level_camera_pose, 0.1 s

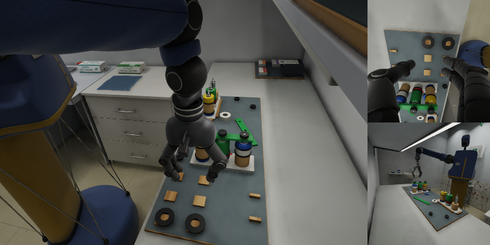R -9 412 378, -1 100 1, -97 -1 26, 63, tips 0 -43 176, 15 42 178, -15 42 178. Camera 600, -5 56 83, 100 8 0
R498603344499600501403499526063t500500500i500500500m500500500

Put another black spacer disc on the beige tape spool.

R496614336499600500403499526064i500501500
